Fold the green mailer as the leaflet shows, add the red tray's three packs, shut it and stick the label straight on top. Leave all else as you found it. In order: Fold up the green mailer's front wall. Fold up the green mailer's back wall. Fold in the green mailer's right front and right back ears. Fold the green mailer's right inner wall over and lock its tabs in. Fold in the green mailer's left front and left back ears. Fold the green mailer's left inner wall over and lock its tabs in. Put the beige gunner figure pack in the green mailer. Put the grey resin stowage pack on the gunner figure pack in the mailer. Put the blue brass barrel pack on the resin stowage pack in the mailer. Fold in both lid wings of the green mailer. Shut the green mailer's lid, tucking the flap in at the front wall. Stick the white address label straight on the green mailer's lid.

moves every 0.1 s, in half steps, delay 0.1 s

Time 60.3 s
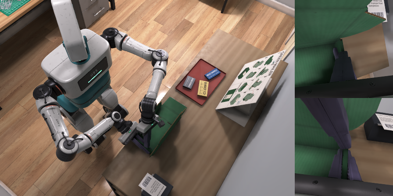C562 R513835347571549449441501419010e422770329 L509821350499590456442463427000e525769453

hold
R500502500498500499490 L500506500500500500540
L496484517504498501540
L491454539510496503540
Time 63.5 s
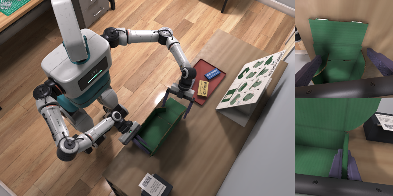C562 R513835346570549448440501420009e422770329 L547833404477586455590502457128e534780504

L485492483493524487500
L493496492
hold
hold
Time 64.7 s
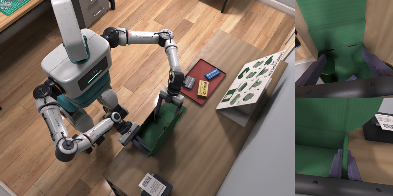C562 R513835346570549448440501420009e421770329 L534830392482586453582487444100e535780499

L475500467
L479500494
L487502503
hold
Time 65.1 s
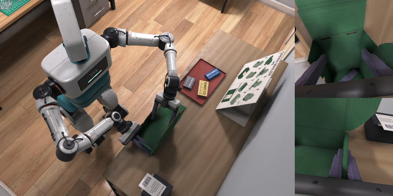C562 R513835347571549449442501419009e422770329 L528830387481586452582487444099e535780493

hold
L525502536498502506490
L552502570496504512490
L565504585494502513460e492502571
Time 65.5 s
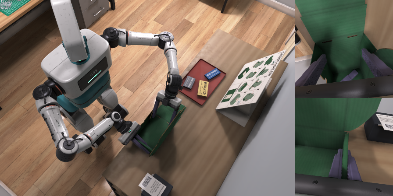C562 R513835347571549449441501419009e422770329 L532830392478585452581489443100e535780496

L563504581494502513460
R501500498504500495500 L560500579497502510460
R501500498505500494500e494496495 L558496578498502509500
R500498497506500492500e496484499 L557492576498502509460
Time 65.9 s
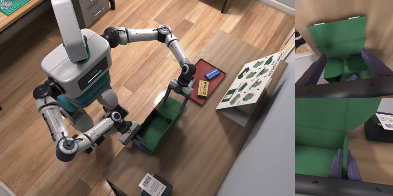C562 R513835347571549450441503419009e421770329 L545830410469581449581494442086e533781510

R500498497507500495500e499480502 L557492576500504510465
R500500500507500495500e500478503 L555494572501502508500
R500496500506500492500e503470503 L549496563501502506500
R500496500508500493500e505464507 L532526544503502503500
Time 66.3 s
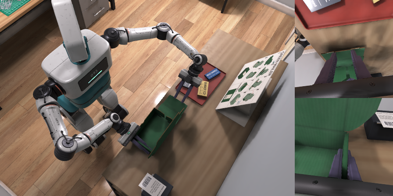C562 R513835346573548452441510420009e421766329 L557828426463578449580499440040e532781515

R500496497507500495500e507464511 L512548514504500498500
Re502478504 L485526480503500500500
L467480455495500503500
R500500500499500502500 L467450458491500505500
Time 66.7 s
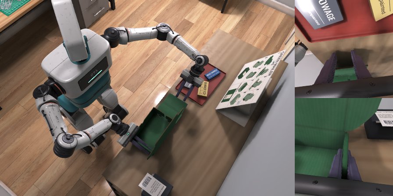C562 R513834346575548454442514420009e422759330 L557832425461577449580500440040e532782514

R502502501495500503500 L476440476492500507500
R503500503493500505500 L471436479493500505500
R500502500493500505500 L463444473496504499500
R500502500491502505500 L462460461499510489500
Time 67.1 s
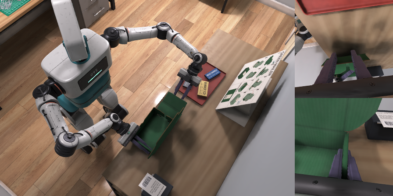C562 R513834347574548453442510419009e423759331 L551820420459574446580500440041e532780515

R502504501491502505500 L465480454502518478500
R502504501492500507500 L472504455501526470500
R500504503493500505500 L479522460496534463500
L482522465491538460500
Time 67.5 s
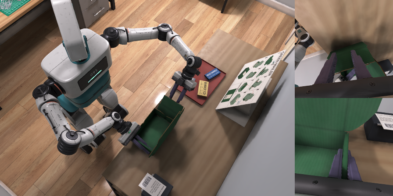C562 R513835346571548449441502419009e426758333 L544818411466581452568486428040e533778509

L485514467489540460500
L488508470489540460500
L491508472486538460500
R500502500 L494508475484536459500
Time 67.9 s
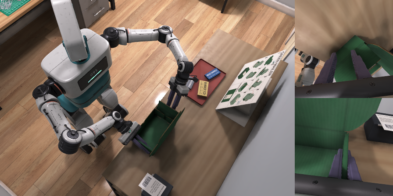C562 R513835347571549449441501419009e427758334 L541820404478586453536463414040e534778506

L496506476485536457500
R500502500 L494504475487534456500
L493504474487534456500e499496507
L491506472490532456500
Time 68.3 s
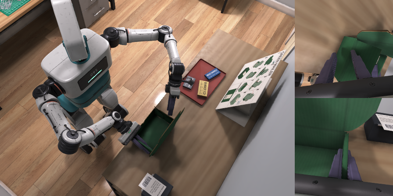C562 R513835346571549449442501419009e427758334 L541822398495584447492446416040e534778507

L490508471492532452500
L486512473495532452500
L484516479498528452500
L484524485502524450500
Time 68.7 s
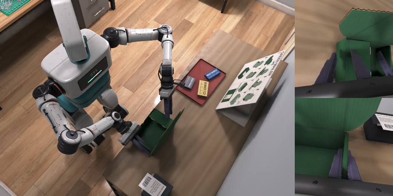C562 R513835346571549449441501419009e426758334 L540822394512581442459451423040e534778507

L486528489505518450500
L489532494509506448500
L495542496515494450500
L508550491525486456500
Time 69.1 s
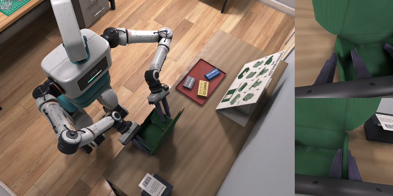C562 R513835347571549449442501419009e427758334 L536827391537573442436475427041e534780503

L518548487530482465500
L518532491522488479500
L508512499
hold
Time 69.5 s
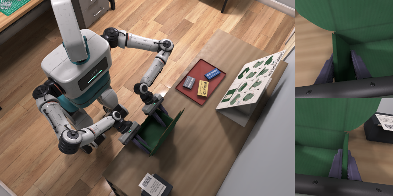C562 R513835347571548449441501419009e427758334 L539834389557570458440500420041e534784485

hold
R500502500500500497515 L502502501500498500460
hold
hold
R500504500500500500500 L501500498
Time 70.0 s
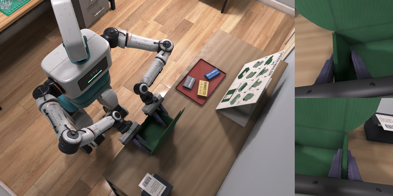C562 R513835347571548449441501419024e427758334 L539835389558570458441501419035e534784485

hold
L497502497
R501502498
L498502499498502493500
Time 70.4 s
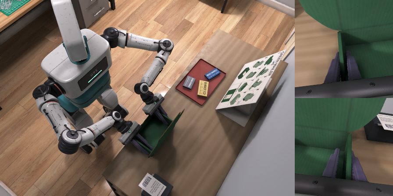C562 R513835346571549449441501419025e427758334 L540834390557570458441500419009e534784485

L502502504490500487500
L507504508488500483500
R502498501 L508510512488500483500
R499468502502500504500 L510514510492500488500
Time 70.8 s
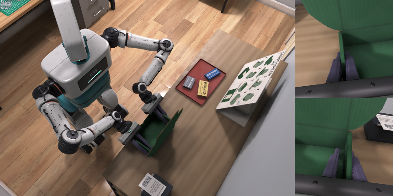C562 R513835347571548449441501419024e427758334 L540833390563563455441500419010e534785487

R496434505502500507500
R494418508505500509500e469428503
R496424512508500512500e469432506 L502512504
R508446535522496518500e475444508
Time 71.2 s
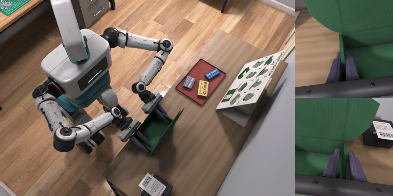C562 R512823348569553450441500419024e423748334 L541833391565560453442500419009e534786488

R521468560537492524500
R529478575544490528500
R536486583546490529500
R546494583541490525500
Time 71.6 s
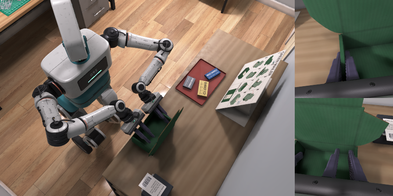C562 R516814359560573468444510418024e420739337 L541833391565560453442500419009e534786488

R556504581536490522500
R564512577532492518500
R569516574529492515500
R572516573527492514500
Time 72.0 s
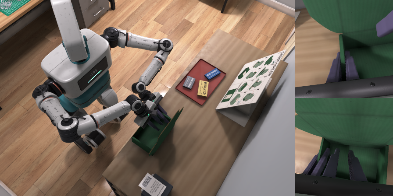C562 R528814377547588495447524419024e432743342 L541833391565560453442500419009e534786488

R569514568526494513500
R543508539515498507500
R515504510504500501500
R503500497
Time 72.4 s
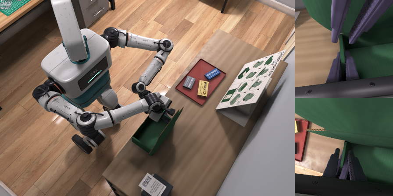C562 R541817390538592513447533422024e445753353 L541833391565560453442499419009e534786488

hold
hold
hold
R503500500
R503500500
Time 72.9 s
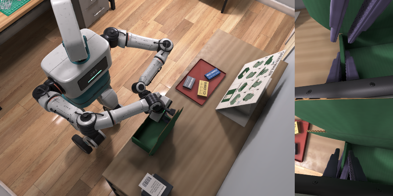C562 R541817390539591513448533422024e445753353 L541833391565560453442500419009e534786488

hold
hold
R501502498500500500497 L500512503500502497507
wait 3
R502500501500500500497
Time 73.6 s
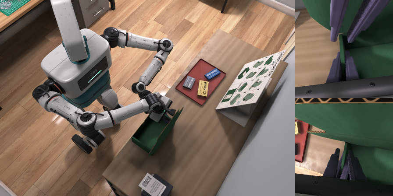C562 R541817390539591513448533422021e445753353 L541833391565560453442500419010e534786488

R502500501500500500497
hold
R500500500500500500497
hold
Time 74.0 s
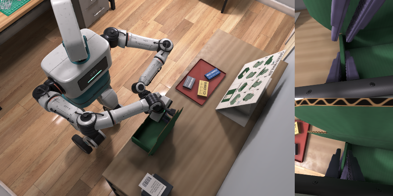C562 R541816390539591513448533422015e445753353 L541833391565559453442500419010e534786488

R501502498500500500497
hold
R501502498502500501497
hold
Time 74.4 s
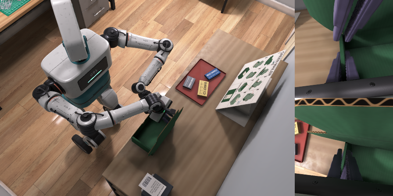C562 R541817390539591513448534422008e445753353 L541833391565559453441500419010e534786488

R502500501500500500497
hold
hold
R502506501
